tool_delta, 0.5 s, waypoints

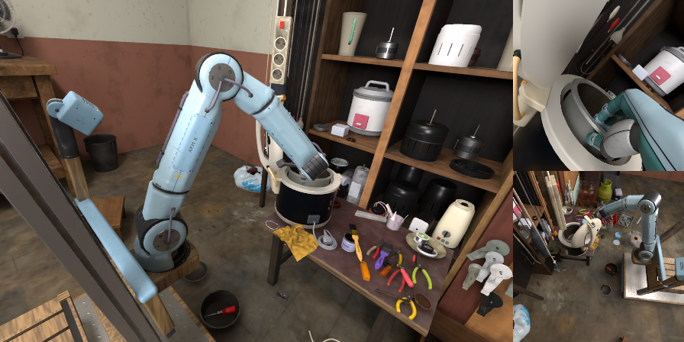R 224 472 864, 11 92 37, 18 -38 91, 0, tips 17 39 124, 21 57 126, 6 51 126, -12 53 122, -25 56 109. Camera 1078, 3 46 89, 100 -7 0

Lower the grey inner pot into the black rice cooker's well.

R500501498499500500511t498494499i500506499m501509499r500507499l500508500
